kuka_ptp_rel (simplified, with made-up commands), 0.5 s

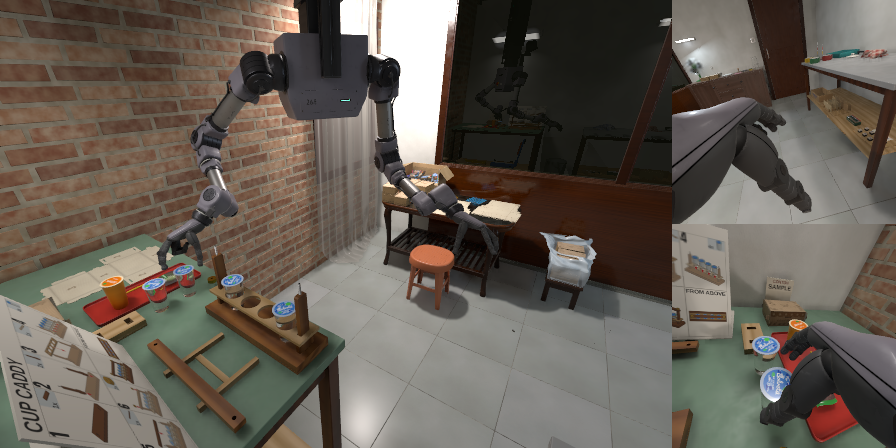R joints -47 35 106 -29 -60 143, 220 -542 909, 41 -11 -91, -6 -99 10, 82, tips 15 -2 124, 25 95 126, 5 95 125, -11 40 66, -27 38 60. L joints -14 10 88 -22 -22 69, 458 353 874, 44 -22 -87, -75 -62 -23, 96, tips 15 12 123, 26 -105 124, 5 -106 125, -16 -106 122, -40 -102 103. Torso joints 609. Base. Camera 1137 -369 1380, -86 31 -40, 35 94 -3

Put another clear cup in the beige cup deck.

R: PTP_REL {A1 1.49, A2 -1.51, A3 -2.25, A4 -0.74, A5 1.18, A6 -1.09}
R: GRIP(71.0)
R: SET_thumb({thumb_x -0.5, thumb_y 6.4, thumb_z 0.1})
R: SET_index({index_x -0.1, index_y -5.0, index_z 0.1})
R: SET_middle({middle_x 0.0, middle_y -5.2, middle_z 0.0})
